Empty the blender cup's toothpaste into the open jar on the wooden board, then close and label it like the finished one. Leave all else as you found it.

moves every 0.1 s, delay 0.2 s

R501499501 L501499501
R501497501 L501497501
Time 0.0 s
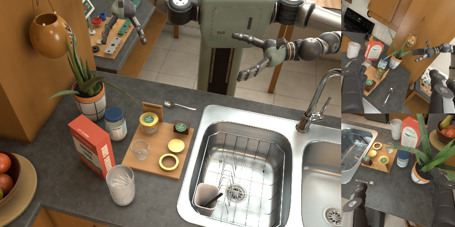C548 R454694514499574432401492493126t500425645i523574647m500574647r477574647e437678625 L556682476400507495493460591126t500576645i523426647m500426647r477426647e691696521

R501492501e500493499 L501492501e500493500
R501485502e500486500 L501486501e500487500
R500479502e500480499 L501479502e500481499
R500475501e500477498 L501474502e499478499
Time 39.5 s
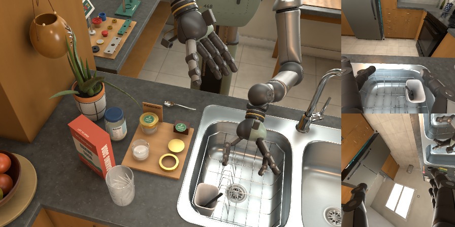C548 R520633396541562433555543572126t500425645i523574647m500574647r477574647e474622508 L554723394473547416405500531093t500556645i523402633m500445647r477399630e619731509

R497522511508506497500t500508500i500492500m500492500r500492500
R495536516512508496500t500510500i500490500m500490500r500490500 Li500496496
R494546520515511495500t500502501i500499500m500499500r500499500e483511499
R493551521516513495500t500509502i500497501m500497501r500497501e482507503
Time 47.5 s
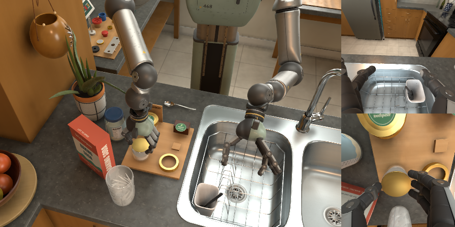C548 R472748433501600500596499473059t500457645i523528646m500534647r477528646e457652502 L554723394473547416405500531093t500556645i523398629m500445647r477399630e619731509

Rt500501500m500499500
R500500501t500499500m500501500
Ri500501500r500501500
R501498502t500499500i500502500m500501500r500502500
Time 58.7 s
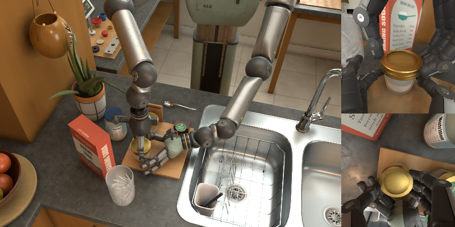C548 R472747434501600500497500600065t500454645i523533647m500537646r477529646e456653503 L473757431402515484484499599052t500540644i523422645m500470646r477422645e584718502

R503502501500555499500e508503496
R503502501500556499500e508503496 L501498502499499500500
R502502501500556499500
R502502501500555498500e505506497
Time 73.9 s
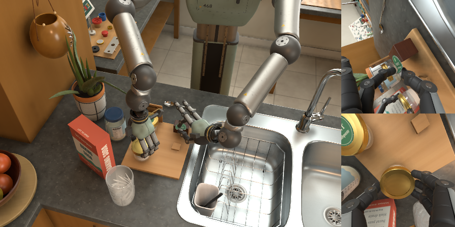C548 R472749432501600499568499427066t500457645i523534646m500540646r477533645e457656502 L508752454434550556509579439003t500509645i523401633m500489646r477398629e595680482

Lt500496498i500498498m500506498r500502502
Lt500493496i500501501m500510495r500505505
Lt500492496i500504503m500511495r500506505
Lt500491496i500505504m500511495r500506505
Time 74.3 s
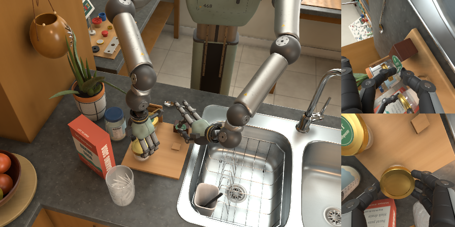C548 R472749432501600499568499427066t500457645i523534646m500540646r477533645e457656502 L508752454434550556509579439000t500508645i523401633m500490646r477398630e595680482

L501496502i500506504m500510496r500506505
L502494503i500506504r500506505
L502491503i500505503r500506504
L502489503i500506504m500509496
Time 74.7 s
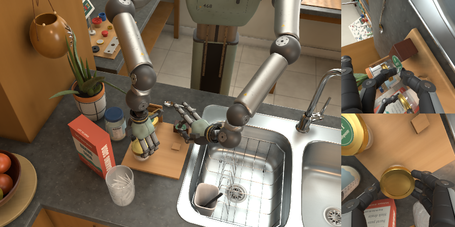C548 R472749432501600499568499427066t500457645i523534646m500540646r477533645e457656502 L508752454435550556509579439000t500507645i523407637m500492645r477405635e595680481

L502488503i500506504m500507496r500503502
L502489504i500505503m500506497r500505503
L502490503i500502501
Lt500486494m500504499
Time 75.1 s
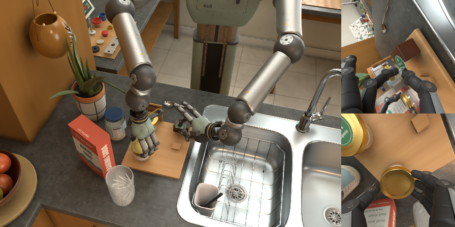C548 R472749432501600499568499427066t500457645i523534646m500540646r477533645e457655502 L508750454435551556509579439000t500511646i523413641m500494645r477411639e598678481

Li500501500m500507497r500503501
L502496501t500489495i500500499m500502499r500501500
Lt500489496i500499499r500499499
L502497501i500497498m500502500
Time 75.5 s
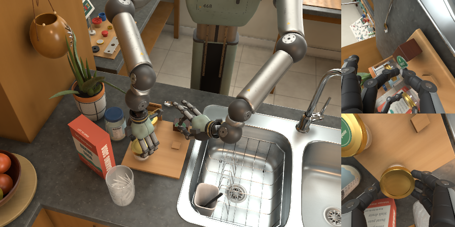C548 R472749432501600499568499427066t500457645i523534645m500540646r477533645e457655502 L508747455434550556509579439000t500512647i523416643m500497644r477416642e599677480

L502500501m500502500r500498499
L501502501t500496497i500493496m500495501r500493496
L501502501t500507498i500488492m500485502r500487491
L501502501t500513498i500487491m500480502r500487491
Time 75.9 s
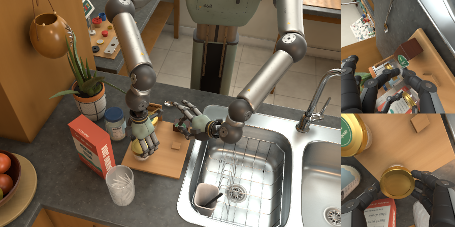C548 R472749432501600499568499427066t500457645i523534645m500540646r477533645e457655502 L508747455434550556509579439000t500512647i523415641m500497644r477415642e599677480

L502503501t500513498i500488491r500488491
L503504500t500512499
Lt500511499
L504504501t500510500
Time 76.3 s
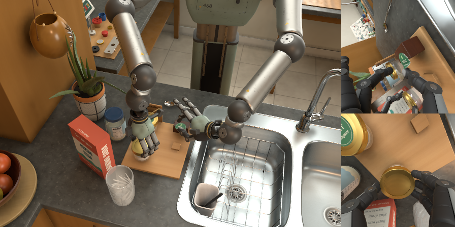C548 R472749432501600499568499427066t500457645i523534646m500540646r477533645e457656502 L508748455434550556508579439021t500519645i523401633m500480646r477401632e598677481

hold
L503502501t500499501
L503503501t500496501
L503504501
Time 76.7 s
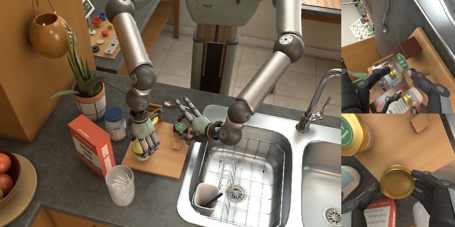C548 R472749432501600499568499427066t500457645i523534646m500540646r477533645e457656502 L508749454434550556508579439036t500530644i523397629m500476647r477398630e597678481

L504504500t500497500
L505505500
L506504500
L504502500
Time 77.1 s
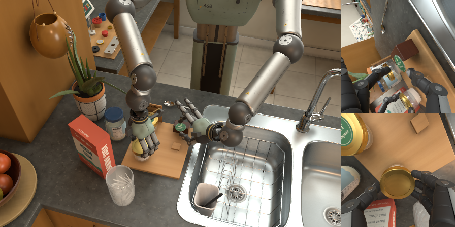C548 R472749432501600499568499427066t500457645i523534646m500540646r477533645e457656502 L509751454434550556508579439033t500527645i523397629m500476647r477398629e597679481

hold
hold
hold
L500499503t500498500m500502500
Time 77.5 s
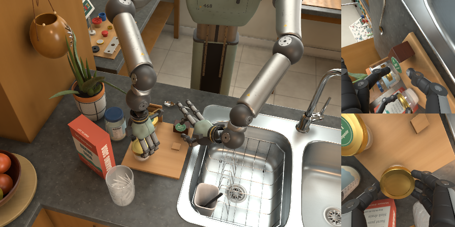C548 R472749432501600499568499427066t500457645i523534646m500540646r477533645e457656502 L511752454434550556508579439032t500526645i523397629m500476647r477398629e597680481

Lt500495500m500505500
hold
L501499502t500495500m500505500
Lt500495500m500505500
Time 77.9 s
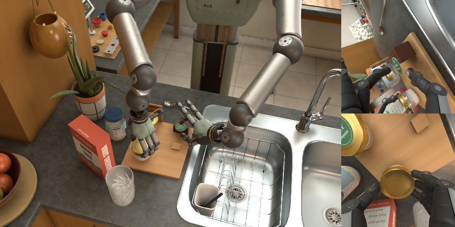C548 R472749432501600499568499427066t500457645i523534646m500540646r477533645e457656502 L510752454434550556508579439029t500525645i523397629m500478647r477398629e597680481

Lt500495500m500505500
Lt500495500m500505500
Lt500495500m500505500
Lt500495500m500505500
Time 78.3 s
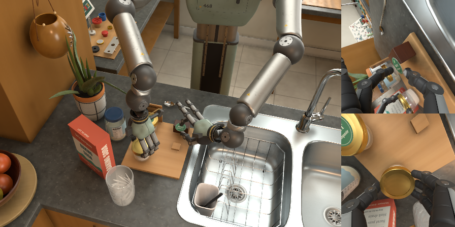C548 R472749432501600499568499427066t500457645i523534646m500540646r477533645e457656502 L510752454434550556509579439018t500519645i523397629m500484647r477398629e598679481

Lt500495500m500505500
Lt500495500m500505500
Lt500495500m500505500
Lt500495500m500505500
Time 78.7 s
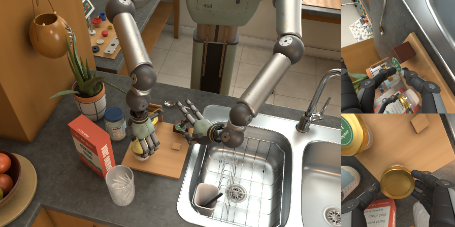C548 R472749432501600499568499427066t500457645i523534646m500540646r477533645e457656502 L510752454434550556508579439007t500514645i523397629m500489647r477398629e598679481

Lt500495500
Lt500498499m500504498
Lt500495497i500502502m500509495r500502502
Lt500493496i500506505m500513493r500506505
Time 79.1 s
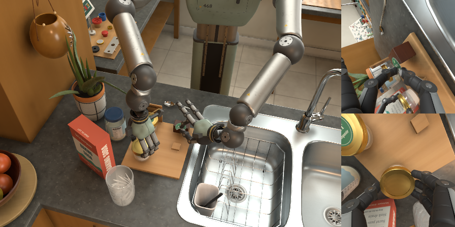C548 R472749432501600499568499427066t500457645i523534646m500540646r477533645e457656502 L510752454434550556509579439000t500510645i523397629m500493647r477398629e598679481

L501496502t500492496i500507506r500508506
L501493502i500507505m500510496r500507506
L502490503t500493497i500506505m500507497r500506505
L502489503t500491496i500507505m500507497r500507504
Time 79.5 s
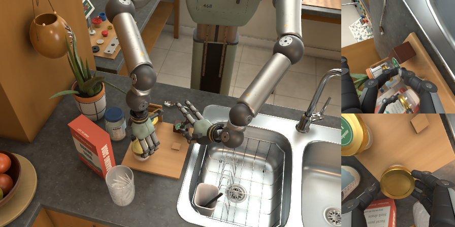C548 R472749432501600499568499427066t500457645i523534646m500540646r477533645e457656502 L510752454435550556509579439000t500510645i523402633m500496646r477403634e598679481

L502489503i500507504
L502489503t500487495i500505504r500503502
L503490502i500505503
L503493502i500506503
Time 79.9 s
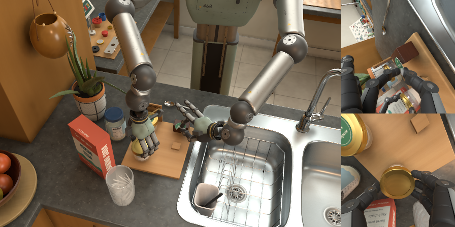C548 R472749432501600499568499427066t500457645i523534645m500540646r477533645e457655502 L510749455435551556509579439000t500514646i523410639m500498645r477413641e600677480

Li500503502m500507497
L500501501t500490495i500503501
L500501501i500503501
R501502502t500521497i500492500m500485498r500492499 Li500502501
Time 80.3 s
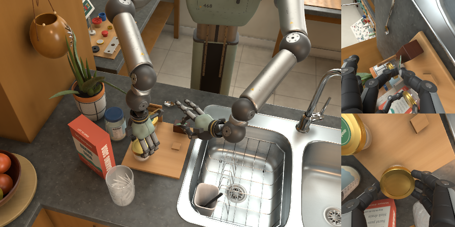C548 R472749432501600499568499427066t500457645i523534646m500540646r477533645e457656502 L511747455434550556508579439000t500510645i523416643m500496646r477414642e602676480

R501500502t500507500i500497500m500495500r500497500 Li500503501m500509496
R501498502t500499500i500501500m500500501r500501500 L501498501
R501497502m500501500 L501496501
R501496502t500499500r500501500 L501494502i500502501
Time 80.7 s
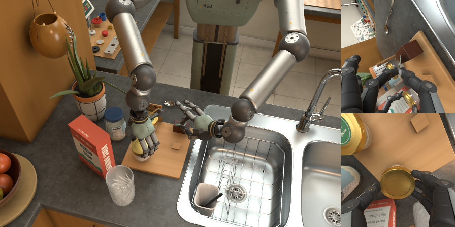C548 R472749432501600499568499427066t500457645i523535646m500540646r477533645e457656502 L511747455434550556508579439000t500509645i523418644m500496646r477413642e601676480

R501495502i500501500r500501500 L501493503
R501493502t500498500i500503500m500502500r500503500 L501493502
R501486502t500494500i500509500m500506500r500509500 L501493502
R501478502t500491500i500513501m500509500r500514501e506484500 L501494502t500492496m500507497
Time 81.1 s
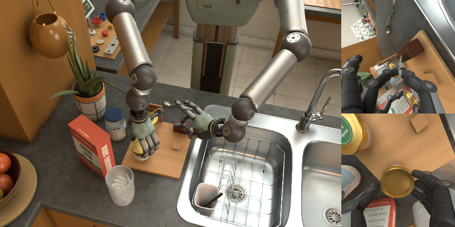C548 R472748432500600500568499427070t500454645i523536646m500542647r477535646e457655502 L511745455434550556509579439000t500509645i523422645m500496646r477413642e602675480

R501467502t500494500m500507500r500512501e508475501 L501494502t500494497i500499499m500503499
R501457502t500498500e509471503 L501493502t500495498i500495498m500502500r500495497
R500450502m500501500e511469504 L501493502i500493496r500494496
R500450502e514470504 L501494502t500496498i500493496m500503499r500494496
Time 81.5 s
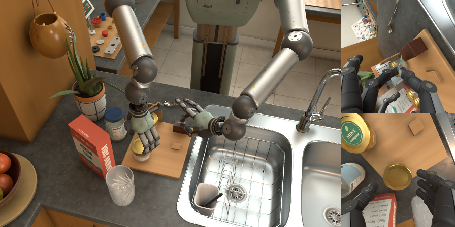C548 R472742432501600500569499427082t500448645i523546647m500548647r477545646e457648503 L511743455434550556509579439000t500509645i523422645m500496646r477413642e603674480

R501468502r500501500e512483501 Li500495497m500505498r500496497
Re508497498 L501498501
hold
Li500498499
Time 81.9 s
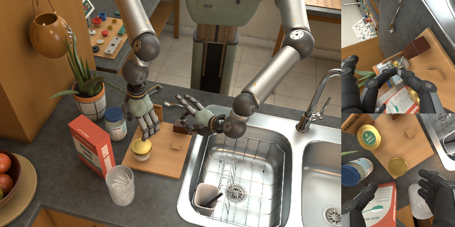C548 R472722432501600499569499427085t500448645i523549647m500550647r477549647e460636506 L511741455434550556508579439000t500508644i523416642m500494647r477408638e604673480

R500499502
hold
L502499503
hold
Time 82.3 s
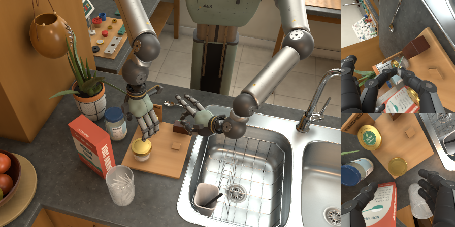C548 R472721432501600500569499427084t500448645i523549647m500550647r477550647e460636505 L510741455434550556509579439000t500508644i523413640m500494647r477408638e603673480

hold
L501499501
hold
hold
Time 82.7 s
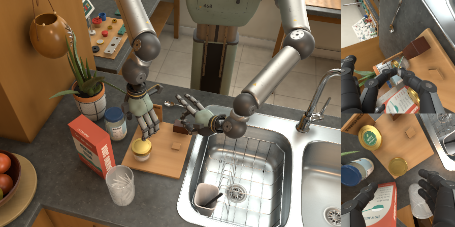C548 R472721432501600500569499427084t500448645i523549647m500550647r477550647e460636505 L511741455434550556508579439000t500508644i523412640m500494647r477408638e604673480

R501488503493500501500 L495496498498499502500
R502476505485500502500 L488493494495499504500
R502460510477500502500 L479491490492499506500
R503451515472500502500 L473490487489498507500
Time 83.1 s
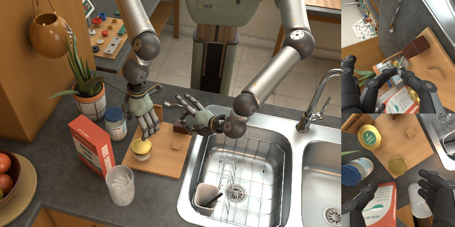C548 R473720432500600496569497427084t500448645i523549647m500550647r477550647e457634507 L510740454434550555508578439000t500508644i523412640m500494647r477408638e604673480

R505445518470500501500 L471491485488497508500
R509445521471500502500 L471492483487498508500m500506497
R511448523473500502500 L472495482487498508500t500496498i500501501m500507496
R512451524475499502500 L471498481486497508500t500495498i500503502m500508496r500499499
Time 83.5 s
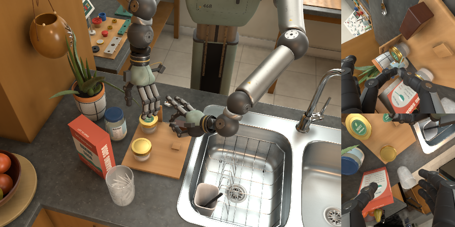C548 R473700436496591458569472433084t500448645i523549647m500550647r477550647e436627527 L499737448427551547502569428000t500508644i523412640m500494647r477408638e598673480

R510461521480499502500e487494526 L471500481486497508500t500494498i500506503m500509496r500501500
R508470517486500502500 L470502482486497507500t500495498m500508497
R504484510493500501500 L476503486489497505500t500494497i500505502m500509496r500499500
L483502490492498504500t500493497i500504502m500511495r500498499
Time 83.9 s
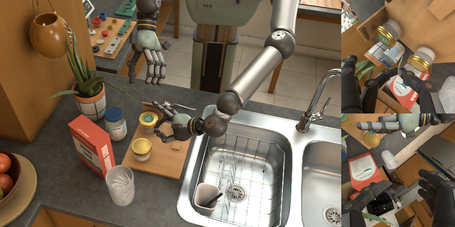C548 R477679445494569428570452447084t500448645i523550647m500550647r477550647e426625542 L485736440420550534497554416000t500508644i523415642m500495646r477410640e588676482

R501499501 L492501495495499503500t500494498m500509496
R502499501500500500500 Lt500497499i500501501m500506498
Li500497499m500505498r500498498
Li500494497r500497498
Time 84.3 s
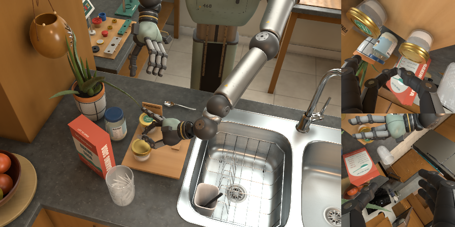C548 R477675447493565424570449450084t500448645i523550647m500550647r477550647e425624545 L476737434417549527496543410000t500508644i523420644m500495646r477411640e578680486

Li500494497r500496497
Li500495497r500499499
L500501503r500499499
L498505506
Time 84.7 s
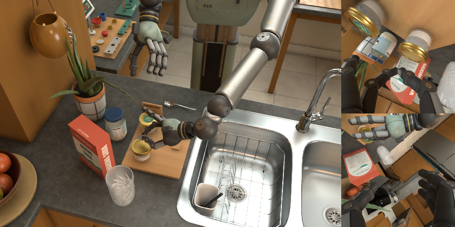C548 R478675447493564424570449450084t500448645i523550647m500550647r477550647e425624545 L477737434416548526496542409000t500508645i523416642m500494647r477407637e579680486

L498508506
L500506501
L502504496499501500500e477513514
L502502495496501500500e478516513
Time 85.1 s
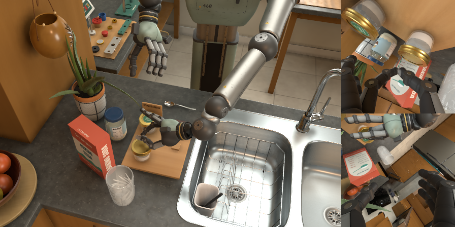C548 R478675447493565424570449450084t500448645i523550647m500550647r477550647e425624545 L476739435416548526496542409000t500508645i523413640m500494647r477410639e577681487

L502501498495502500500i500499499m500506497r500496497e486514512
Lt500497499m500505498
R502499501
Lr500496497
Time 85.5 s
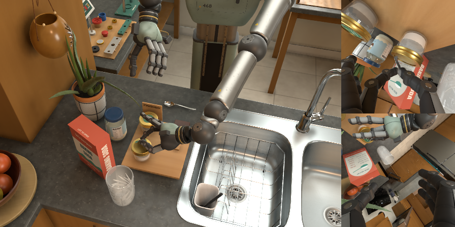C548 R478675447493565424570449450084t500448645i523550647m500550647r477550647e425624545 L475741432417550526494538408000t500508645i523413640m500494647r477410639e570686492

hold
L502498501497500501500
L503500501492501501500e495493501
L504503502490501501500
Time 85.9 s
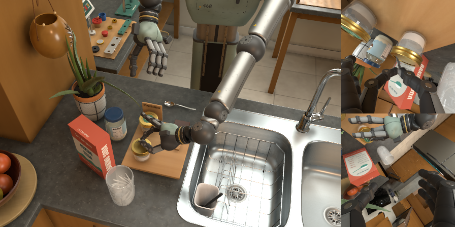C548 R478675447493565424570449450084t500448645i523550647m500550647r477550647e425624545 L475741432417550526494538408000t500509645i523412639m500494647r477409638e569687492

L504503504488502500500e516488488
L505504502485502500500i500501501e527493485
L504503501483503501500m500506497e528496487
L503504502483503501500i500500501m500505498e524500491
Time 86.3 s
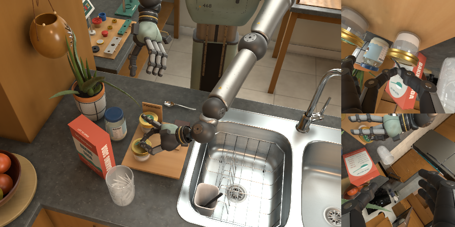C548 R477675447493565424570449450084t500448645i523550647m500550647r477550647e425624545 L475743431417551520492525403000t500509645i523412639m500494647r477408638e572683490

L502504503484502501500e520502494
L501502503485502502500
L501502503487501502500i500500499
L502502503489500501500i500498499
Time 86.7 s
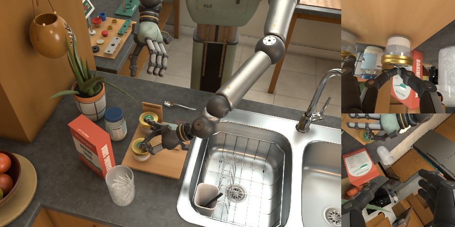C548 R478675447493565424570449450084t500448645i523550647m500550647r477550647e425624545 L476745431416554510488500401000t500509645i523412640m500494647r477408638e585682485

L503501502492500501500i500499499
Lt500496498i500501500m500506498
L502501501499500500500t500495498i500501500m500507497r500499499
Lt500494497i500504502m500509496r500501500
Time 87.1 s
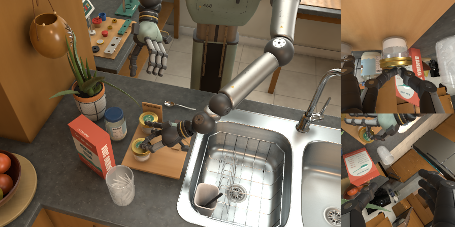C548 R478675447493565424570449450084t500448645i523550647m500550647r477550647e425624545 L476746431415552502488483402000t500509645i523410639m500495646r477408638e591683483

Lt500493497i500507504m500510496r500501501
Lt500496498i500504502m500505498r500499499
L502501501t500499500i500498499m500501500r500497498
Lt500501500m500499500
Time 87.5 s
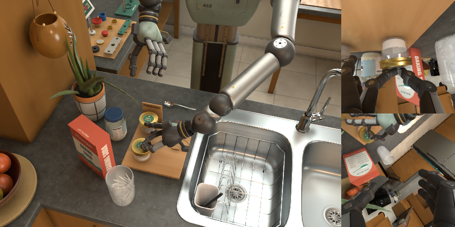C548 R478675447493565424570449450084t500448645i523550647m500550647r477550647e425624545 L476746431415552501487482402000t500509645i523415641m500495646r477412641e592683483

Li500496498
L501501500t500501499m500498500r500497498
L501501499t500501499m500497500
L501501498t500505500m500493501
